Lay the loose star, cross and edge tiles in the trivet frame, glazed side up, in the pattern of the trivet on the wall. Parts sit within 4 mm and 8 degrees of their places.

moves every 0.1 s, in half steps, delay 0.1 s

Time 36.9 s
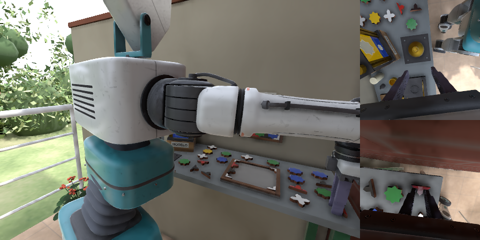C513 R627598366500600500448500415028e583515307 L465553461500600500452500412070e397505486

hold
R498498499
R498492499500500500472
R500490500
hold
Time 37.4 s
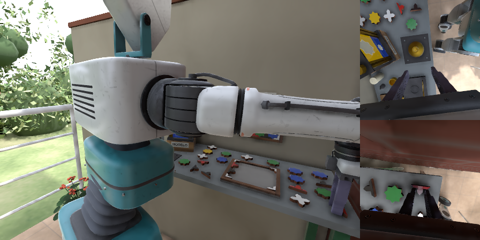C513 R627597366500600500448500415028e583514307 L465553461500600500452500412070e397505486

hold
hold
hold
R500496500
R500478500
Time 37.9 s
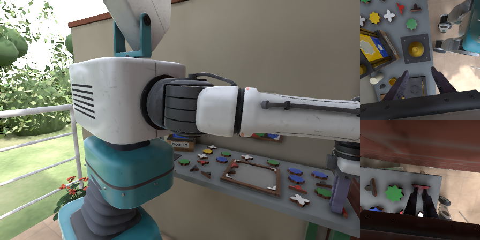C513 R627596366500600500448500415015e583514307 L465553461500600500452500412070e397505486

R496458503
R480460519
R460474536
R440486556499498502500e507490519
R426490567e506490529
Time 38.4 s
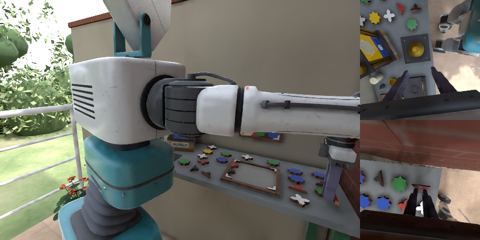C513 R619588373500600500448500414015e583511308 L465553461500600500452500412070e397505486

R421496573500498500500e507494537
R420498575e507498541 Le496496498
R421500573502498501500e507498545
R424500570
R438506557499498502500
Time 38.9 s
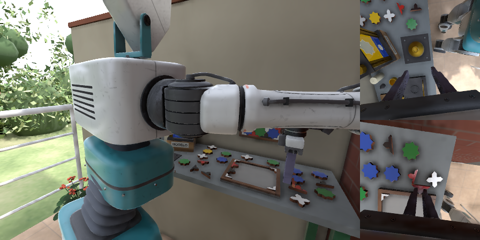C513 R598587393500600500449500414015e585510319 L465553461500600500452500412070e397504486

R454512540
R476510522
hold
R500500500
hold
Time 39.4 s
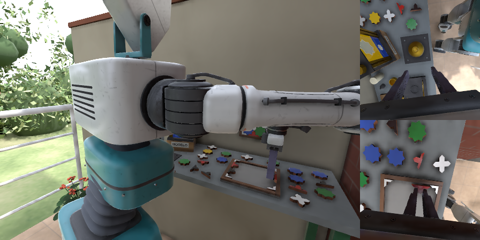C513 R591589399500600500450499413015e586511325 L465553461500600500452500412070e397504486

R500502500
R500508500
R500516500
R501522503
R501524503501500498510
R500518500501500498508
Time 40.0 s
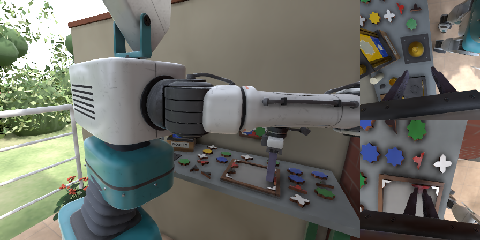C513 R592593399500600500450500413015e586513325 L465553461500600500452500412070e397504486

hold
hold
hold
hold
hold
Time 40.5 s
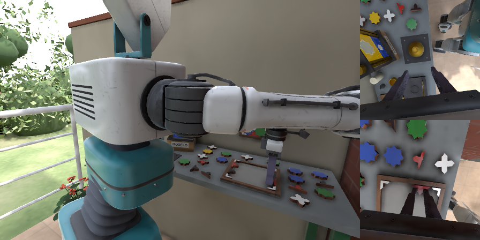C513 R592594399500600500450500413023e586513325 L465553461500600500452500412070e397504486

hold
R500484500
R495472502500500500505
R473476509
R449488518
R424492528
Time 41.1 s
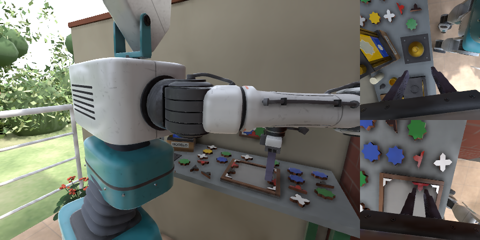C513 R588590400500600500450500413023e586512327 L465553461500600500452500412070e397504486

R408492536
R400496538e496492554
R399500536
R399500536501502503500
R399500536
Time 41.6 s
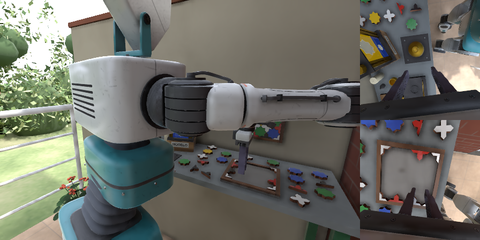C513 R562589410501600500450500413028e584511341 L465553461500600500452500412070e397504486

R400500537
R400500537
R400500537e470498581
R403502536
R422508529
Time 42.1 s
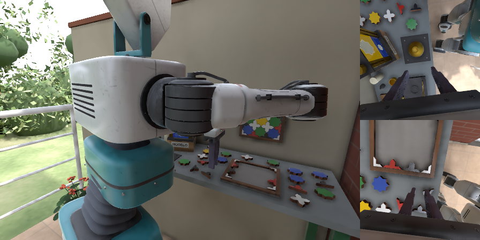C513 R535589420500600500449500414028e577511362 L465553461500600500452500412070e397504486

R443516522
R471512510
hold
hold
R502500501500500500500
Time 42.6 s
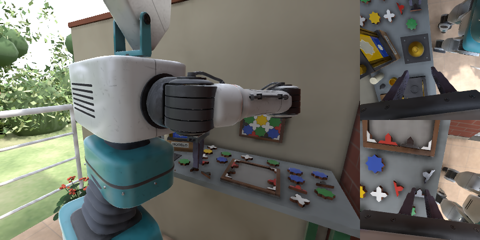C513 R524591424500600500449500414028e574513368 L465553461500600500452500412070e397504486

hold
R500504500
R498520499
R497536501500500500472
R499528502
